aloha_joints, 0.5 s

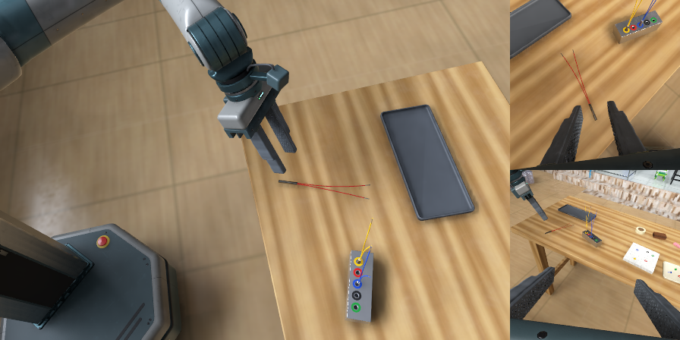R joints 57 25 -27 126 -105 90 10, 561 -20 293, 33 75 -57, 91 -41 -1, 128. L joints -21 80 26 123 -105 76 38, 496 525 109, 42 -3 -91, 14 -99 10, 40. Torso joints 644. Camera 703 231 748, -33 34 -88, 83 55 -10
[-0.359, 1.400, 0.456, 2.150, -1.838, 1.335, 0.671, 0.31, 0.997, 0.435, -0.463, 2.203, -1.834, 1.578, 0.182, 1.00, 0.644]

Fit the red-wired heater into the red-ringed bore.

[-0.698, 1.921, 0.331, 1.953, -1.615, 1.014, 0.979, 0.31, 0.995, 0.436, -0.463, 2.203, -1.834, 1.577, 0.180, 1.00, 0.644]
